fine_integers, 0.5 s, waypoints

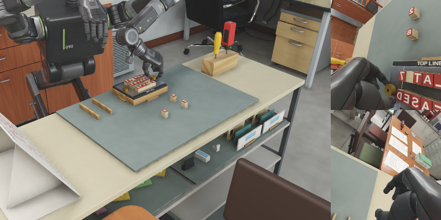R 609 -103 323, 0 0 -100, 100 0 0, 21, tips 15 22 124, 15 72 126, 6 43 74, -10 40 66, -22 39 60. L 472 195 66, -28 19 -94, -57 -82 0, 12, tips 15 -28 125, 15 -66 126, 6 -44 74, -10 -40 66, -21 -39 59. Base. Camera 1717 -582 793, -71 48 -52, 54 84 4
60889,-10275,32260,-22150,-22260,49,2111,1496,2155,12414,1502,7187,12568,608,4343,7425,-953,4028,6606,-2158,3885,5970,47224,19537,6589,-28595,8951,4962,1235,1533,-2764,12462,1522,-6644,12573,630,-4356,7409,-1012,-4008,6595,-2146,-3927,5918,0,0,0

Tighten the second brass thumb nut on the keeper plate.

60897,-10291,32253,-22148,-22260,59,2169,1507,2118,12409,1485,7199,12565,572,4380,7355,-953,4029,6610,-2143,3886,5981,47195,19438,6561,-24494,15984,4275,0,1696,-4713,11835,1829,-4618,11859,636,-4366,6932,-1009,-4004,6117,-2096,-3927,5618,-3,5,4
